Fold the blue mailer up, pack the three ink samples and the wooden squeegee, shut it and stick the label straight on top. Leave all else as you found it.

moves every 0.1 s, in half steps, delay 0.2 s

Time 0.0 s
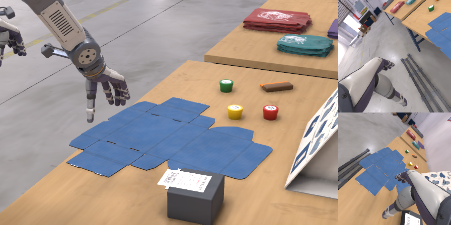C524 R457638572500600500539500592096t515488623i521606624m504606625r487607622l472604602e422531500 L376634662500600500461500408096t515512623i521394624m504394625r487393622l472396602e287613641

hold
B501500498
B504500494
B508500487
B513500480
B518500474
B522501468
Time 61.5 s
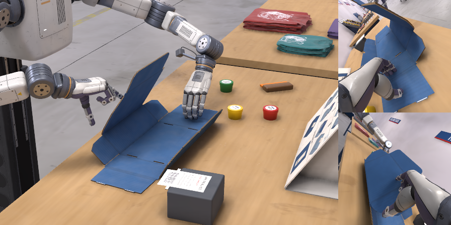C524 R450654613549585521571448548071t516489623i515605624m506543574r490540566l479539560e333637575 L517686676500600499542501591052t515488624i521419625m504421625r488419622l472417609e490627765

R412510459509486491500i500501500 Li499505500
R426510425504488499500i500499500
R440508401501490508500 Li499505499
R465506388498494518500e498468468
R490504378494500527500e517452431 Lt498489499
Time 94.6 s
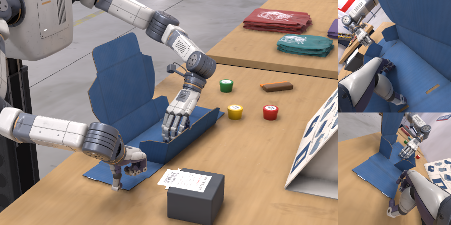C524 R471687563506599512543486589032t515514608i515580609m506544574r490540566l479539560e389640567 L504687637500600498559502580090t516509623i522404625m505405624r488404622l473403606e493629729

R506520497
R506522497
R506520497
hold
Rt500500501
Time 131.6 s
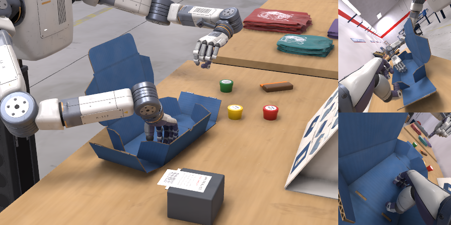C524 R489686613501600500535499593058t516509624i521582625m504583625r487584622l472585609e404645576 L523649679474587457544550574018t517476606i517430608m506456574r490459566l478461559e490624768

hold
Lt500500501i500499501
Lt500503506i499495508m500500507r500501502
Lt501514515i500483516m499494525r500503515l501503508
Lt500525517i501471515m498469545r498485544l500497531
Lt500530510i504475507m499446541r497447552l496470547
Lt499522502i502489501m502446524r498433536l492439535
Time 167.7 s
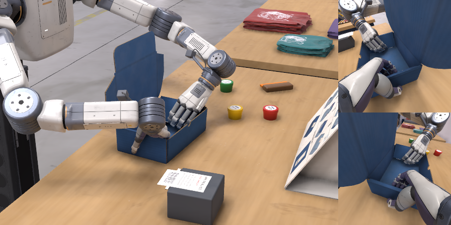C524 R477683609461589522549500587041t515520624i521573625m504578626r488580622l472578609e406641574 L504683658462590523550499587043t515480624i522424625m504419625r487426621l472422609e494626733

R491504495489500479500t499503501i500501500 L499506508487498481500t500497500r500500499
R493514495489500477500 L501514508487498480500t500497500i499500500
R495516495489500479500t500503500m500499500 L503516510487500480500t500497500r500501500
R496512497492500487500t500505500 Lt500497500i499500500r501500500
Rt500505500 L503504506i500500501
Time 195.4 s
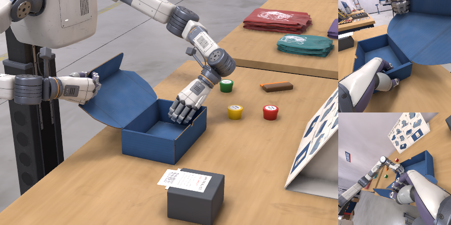C524 R443639628518508598595526481000t517539625i521553625m503550625r488546620l474548609e332626608 L503682661457587523549501587004t516457623i521438625m504438624r488440621l473440609e510629745

R527450490
R533436488498500498500
R532440486497500496500t501527487m501494496r500498499
R527454488497500494500t501521491i500490496m501495497
R515474494499500496500t501507498i500497499m501497499r500498499
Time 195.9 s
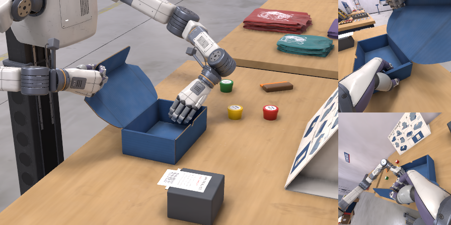C524 R449628626518509598595525481000t516540624i520553625m503551626r488549622l473549609e337622603 L503682661457587523549501587004t516457623i521438625m504438624r488440621l473440609e510629745

R506488497t501499500i500501500m500500499r501499499l500501500
Rt501497500i500504500m500502500r500501499l500504500
Rt501496499i500506500m499504499r500504500l500505500
Rt500486499i500517501m500514499r499520500l499522501
Rt499484499i500513501m501512499r499524500l499519501
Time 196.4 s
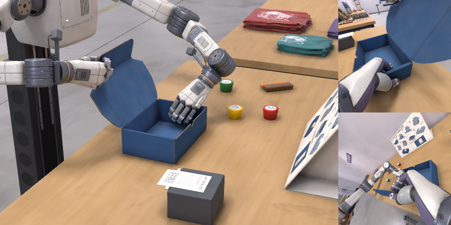C524 R451624625518509598595523481005t516535625i520556625m503554625r487551621l473552609e339622602 L503682661457587523548501587004t516457623i521438625m504438624r488440621l473440609e510629745

Rt499490500m501513501r501515499
Rt499498500i501503500r501504500l501505499
hold
Rt500502500m500501500
Rr500499500 Lt502478489i500514495r500503499
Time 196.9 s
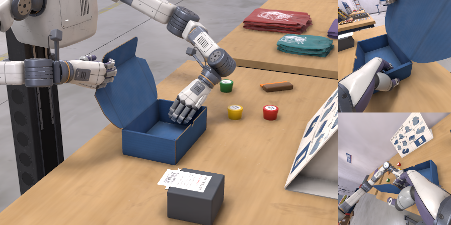C524 R451624625518509598595523481032t515523624i521570625m504570626r488571622l473572609e339622602 L503682661457587523548501587004t516457623i521438625m504438624r488440621l473440609e510629745

Lt501483493i500511497m500503499r500502499
L500496498502494502500t500494498i500504499m500501500r500501500
R502500498 L499488494500492502500t500501500i499499500m500499500r500499500l500499500
R499500492 L501482490500490502500t500503500i499497500m500497500r500497500l500496500
R496498482 L501478490498490500500t500504500i500495500m500495500r500495500l500494500
R493496465 L497474492495492493500t500519500i500487500m500487501r500490500l499488500
R489496451500500498500e509520505 L493470495494496487500i501491500m500491501r500490500l500490500
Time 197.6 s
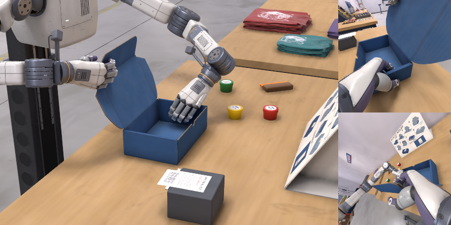C524 R451624623518509598595524481032t515524624i521570625m504570626r488570622l473572609e339622602 L503679660455587520543501590011t516461624i520435625m504435624r488437621l473437609e511628746

R484504438493502493500e505526509 L494462499494500485500t499513500i500497500m500496500l500492500
R473514431484504486500 L498456502492500483500m500501500
R461524422473508475500 L505438509489498477500m500501500l500498500
R451534418465512466500 L515424520488494473500t500506500i500495500m500495500r500495500l500494500e527452553
R447540420461514463500 L540432541491490477500t500518500i500483500m500483500r500485501l500483499
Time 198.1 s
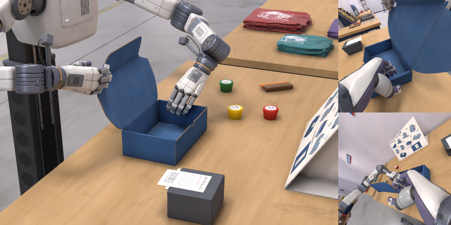C524 R446626609521514597596515477032t515524624i521570625m504570626r488570622l473572609e339627604 L503671659466593515542501591036t515478624i521428625m504427625r488427621l472426609e515623753

R450540428461514463500 L566458560496484484500t500521500i500479500m500481500r500483501l500481497
R462532442468510470500 L591478575499480492500m500485500r500485500l500487497
R477522463479506481500 L600488582499478496500
R490510483489502491500 L602494585502478498500e500484575
L602494585501478496500l500501500e499480567
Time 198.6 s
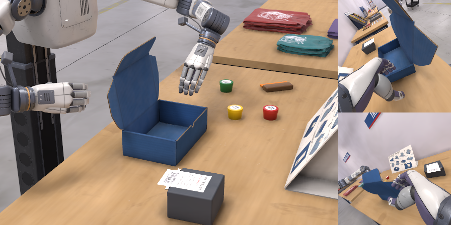C524 R435636591538534586592478468032t515524624i521570625m504570626r488570622l473572609e337638613 L520658674480598506528500596078t515500624i521406625m504407625r488407622l472405607e518616772

L600492584501478496500l500501500e496482561
R500500500e496494499 L602494583501478496500l500499500e493486555
L602494583501478496500e494486545
L602496583501476496500e493488539
L600502584501476494500e493490535
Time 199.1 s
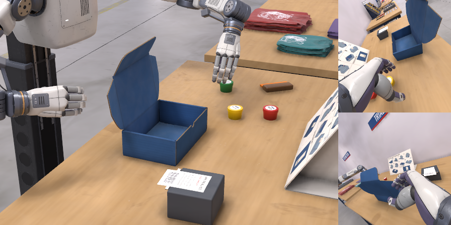C524 R435636590539535585592476468032t515524624i521570625m504570626r488570622l473572609e337638613 L543657693482598503511499599079t515500624i521406625m504406625r488406622l472404607e517612787

L598510582501478492500e492494529
L600516582498478488500e493498525
L600522582498478486500e494502519
L598526582500478486500e496502513
L598528582500478486500e498504502
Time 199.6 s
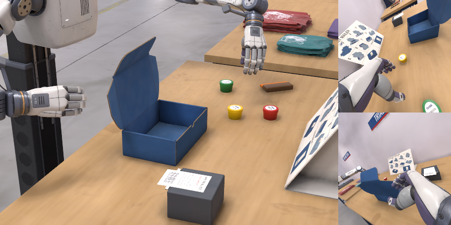C524 R435636590539535585592476468032t515524624i521570625m504570626r488570622l473572609e337638613 L569659714488599500491499600079t515500624i521406625m504406625r488406622l472404607e516611794

L593526578500480486500e499504496
L586524571498480486500e503504490
L565518552498486488500
L543512535501490492500
L520506515
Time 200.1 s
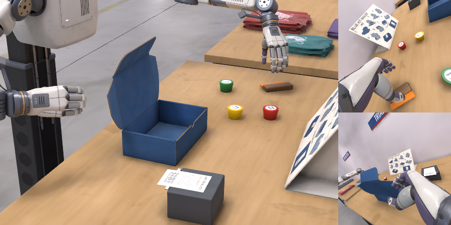C524 R435636590539535585592476468032t515524624i521570625m504570626r488570622l473572609e337638613 L592665733499600497473502596079t515500624i521406625m504406625r488406622l472404607e516611792

L507502505
L500500500500500500500
hold
hold
hold
hold
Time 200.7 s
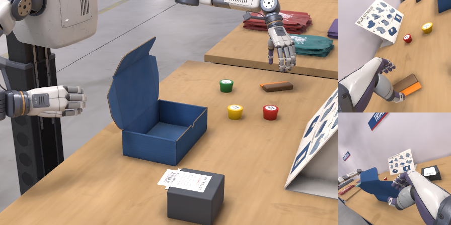C524 R435636590539535585592476468032t515524624i521570625m504570626r488570622l473572609e337638613 L596666737502600498470503595079t515500624i521406625m504406625r488406622l472404607e516612791

R498498500
R494496503 L498498500
hold
hold
R500500500 L500500500
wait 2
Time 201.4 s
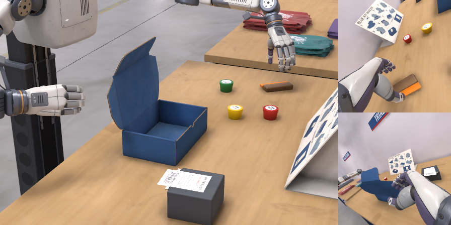C524 R434636590539535585592476468032t515524624i521570625m504570626r488570622l473572609e336638613 L596666737502600498470503595079t515500624i521406625m504406625r488406622l472404607e516612792

L502510500
L504526497
L504546497
L506558497
L504562499
L502558498
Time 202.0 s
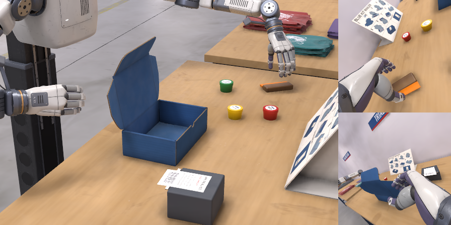C524 R434636590539535585592476468032t515524624i521570625m504570626r488570622l473572609e336638613 L597675736502600498470503596079t515500624i521406625m504406625r488406622l472404607e516615788

L500542498
L500526500
L502512500
hold
hold
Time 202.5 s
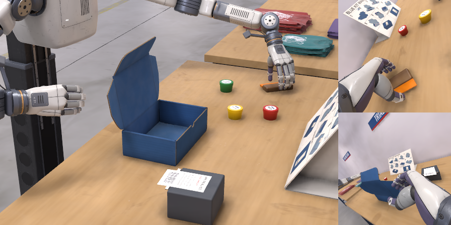C524 R434636590539535585592476468032t515524624i521570625m504570626r488570622l473572609e336638613 L597683736502600498470503595079t515500624i521406625m504406625r488406622l472404607e516619783

L500498500t500493500i500506500m500506500r500505500l500505502
Lt500487500i500512500m500512500r500511500l500511502
Lt500487500i500512500m500512500r500511500l500511502
Lt500488500i500512500m500512500r500511500l500513500
Lt500489500i500512500m500512500r500512500l500512500
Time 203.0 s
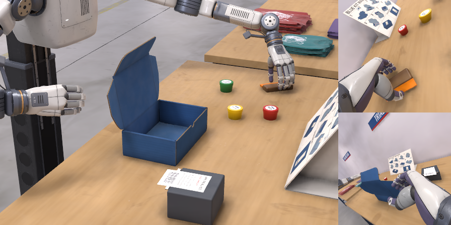C524 R434636590539535585592476468032t515524624i521570625m504570626r488570622l473572609e336638613 L597683736502600498470503595058t515490624i521417625m504417625r488416622l472415609e516619783

Lt500490500i500511500m500510500r500511500l500506500
Lt500497500i500505500m500505500r500505500l500505500
Lt500498500i500503500m500503500r500503500
Lm500501500r500506500l500507500
Lt500491498i500506499m500503499
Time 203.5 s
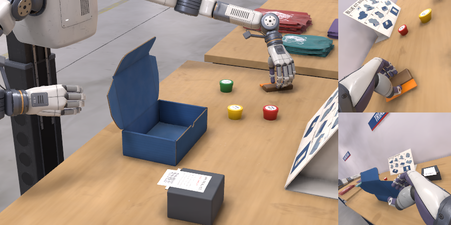C524 R434636590539535585592476468032t515524624i521570625m504570626r488570622l473572609e336638613 L597683736502600498470503596036t515479624i521429626m504429625r488428622l472427609e516619783

Lt501484497i500509498m500504499
Lt501487497i500507498
Lt501493499i500505499r500504499l501502500
Lm500502500l501504500
Lt500497500i500503500m500503500r500503500
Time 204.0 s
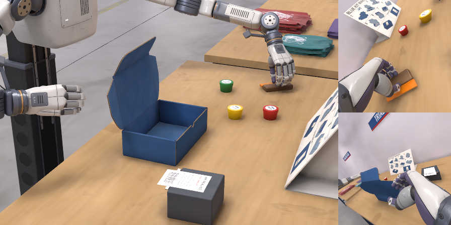C524 R434636590539535585592476468032t515524624i521570625m504570626r488570622l473572609e336638613 L597683736502600498470503595023t515472623i521435624m504432625r488435622l472433609e516619783

Lt500499500i500501500m500502500l500502500
Lt500501500m500501500
Lt500502500i500499500
L501504504t500504501i500497501m500498500r500497500l500497501
L499502508502500502500t500514502i501486502m500488501r500487501l499488502
L500498512503500504500t500524501i501476501m500482501r500473501l498478500
L500496512503500504500t500524500i500476500m500479500l500475497
L499496508503500504500i500482499m500484500
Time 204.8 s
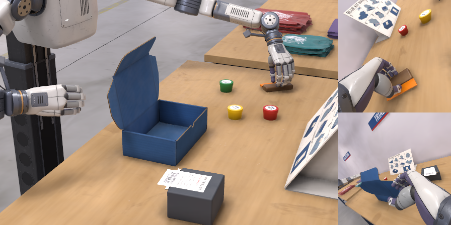C524 R434636590539535585592476468032t515524624i521570625m504570626r488570622l473572609e336638613 L597682737501600499470502595047t515485625i521423626m504422626r487424623l471423611e516618783

L499496504i500492499m500491499r500492498l502492497
L498504500l501497499
L500520500
L500530500
L500526500
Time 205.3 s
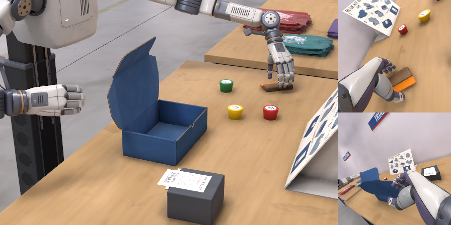C524 R434636590539535585592476468032t515524624i521570625m504570626r488570622l473572609e336638613 L597683738500600500470500595079t515500624i521406625m504406625r487406621l472405607e516618782

L500514498
L500506500
hold
hold
Lt500487500i500514500m500512500r500513500l500510502
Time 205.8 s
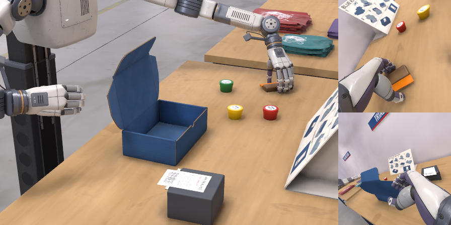C524 R434636590539535585592476468032t515524624i521570625m504570626r488570622l473572609e336638613 L597687738500600500470500596079t515501624i521406625m504406625r487406621l472405607e516620780

hold
Lt500487500i500513500m500512500r500512500l500511501
Lt500489500i500512500m500512500r500512500l500513500
Lt500501500i500500501m500512500r500504500l500512500
Lt500496500i500501500m500499500r501500500l500502500
Lt500486499i500503499m500498499r500501500
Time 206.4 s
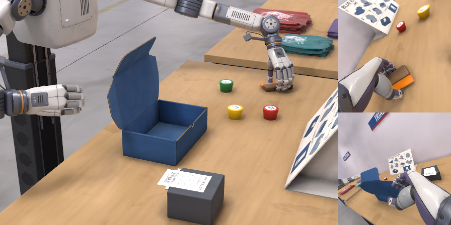C524 R434636590539535585592476468032t515524624i521570625m504570626r488570622l473572609e336638613 L597687738500600500470500596054t516491625i521421626m504422626r487422622l472425609e516620780

Lt500477498i499508499m500499499r500502500
Lt500480498i499509499m501502499
Lt500480497i500512498m501506499l500502500
Lt499481497i500513498
hold
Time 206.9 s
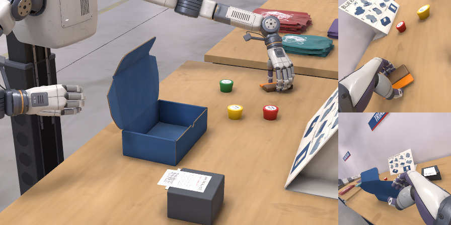C524 R434636590539535585592476468032t515524624i521570625m504570626r488570622l473572609e336638613 L597687738500600500470500596053t516488625i521420625m504420625r487421622l472423609e516620780

Lt499480497r500504499
L500498500
L500490500
L500476500
L496452497
L488436487500504500500e498472545
